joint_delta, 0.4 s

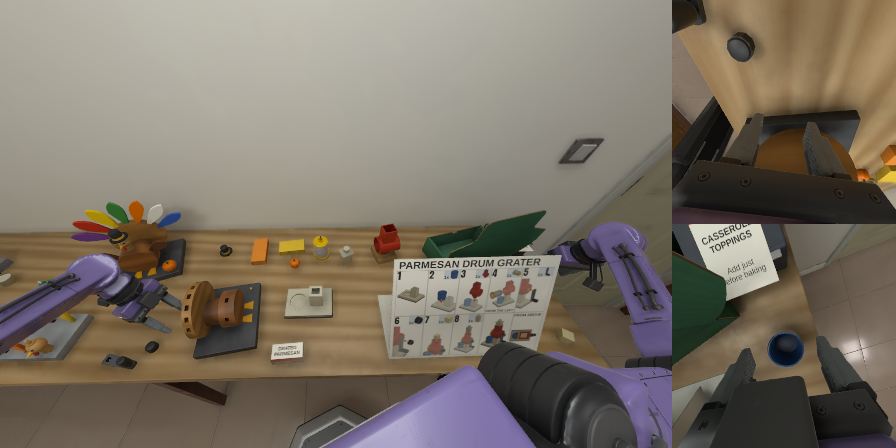R joints 130 120 62 68 -79 -90 9, 237 -802 943, 22 -13 -97, -51 -86 0, 80. L joints 94 49 62 74 -30 -88 -84, 531 286 927, -23 -33 -91, 83 -56 -1, 52. Torso joints 829. Base. Camera 126 -32 1547, 65 -27 -71, -38 -92 0

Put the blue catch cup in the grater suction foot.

R506500496498497499499500 L566647465622367571652500 T501 B500500500
